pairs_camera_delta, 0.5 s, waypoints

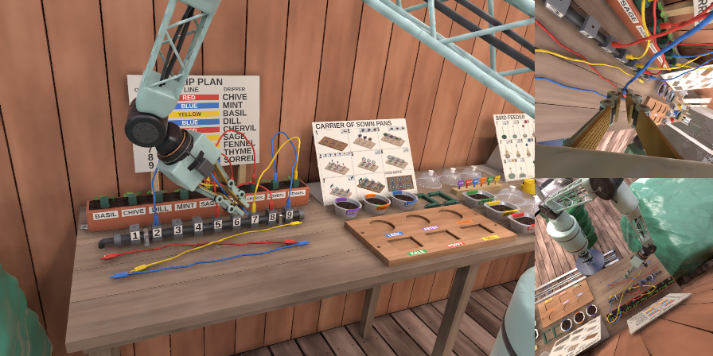R -79 72 1032, 52 57 64, 55 -79 27, 11. Base. Camera 602, 6 -92 -38

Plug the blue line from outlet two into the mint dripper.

position x=-87 y=-57 z=+18 rotation rx=+16.5 ry=-10.7 rz=+28.7 grip=-11 | base forward=+0 left=+0 turn_left=+0.0
